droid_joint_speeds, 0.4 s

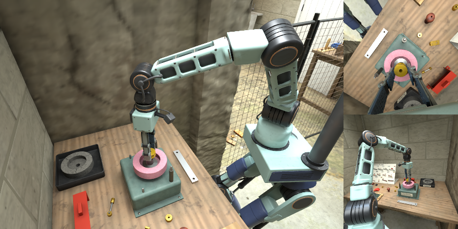R joints -47 32 -49 90 -154 -69 -173, 531 116 999, 0 1 -100, 24 97 1, 39. Torso joints 306. Base. Camera 474 648 1527, -3 -82 -58, -100 4 0

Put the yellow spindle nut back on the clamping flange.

[0.04, 0.00, 0.08, 0.04, -0.02, 0.07, 0.01, 0.79, 0.002, 0.000, 0.000, 0.000]
